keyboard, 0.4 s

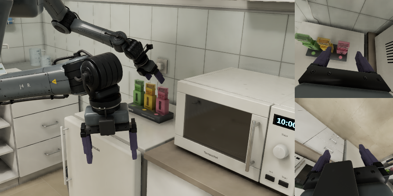R -76 363 663, 8 99 10, -99 9 -8, 94. L 47 388 1474, 49 73 47, 69 0 -72, 76. Base. Camera 615, 1 31 95, 100 -2 0

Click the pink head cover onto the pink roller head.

L> a43 r21 s41 z18
